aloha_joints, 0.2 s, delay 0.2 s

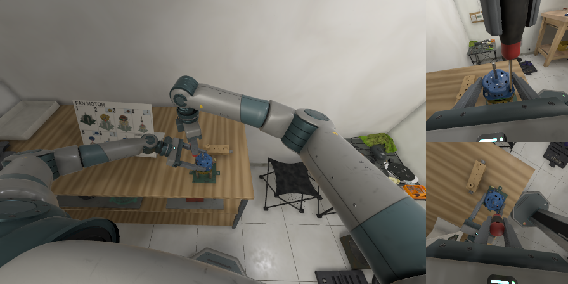R joints 74 -11 -82 84 -107 99 149, 493 210 1113, 0 0 -100, -83 -55 0, 31. L joints 31 58 -63 99 125 -33 97, 531 188 973, 23 -85 -47, -97 -26 0, 83. Torso joints 923. Base. Head 16 51. Camera 130 25 1643, 61 18 -78, 28 -96 0
[0.537, 1.005, -1.100, 1.730, 2.181, -0.573, 1.685, 0.64, 1.297, -0.189, -1.431, 1.467, -1.868, 1.730, 2.600, 0.24, 0.923, 0.000, 0.000, 0.000, 0.283, 0.883]

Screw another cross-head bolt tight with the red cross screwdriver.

[0.535, 1.003, -1.099, 1.728, 2.182, -0.575, 1.681, 0.57, 1.423, -0.180, -1.566, 1.465, -1.720, 1.584, 1.716, 0.00, 0.924, 0.000, 0.000, 0.000, 0.285, 0.883]
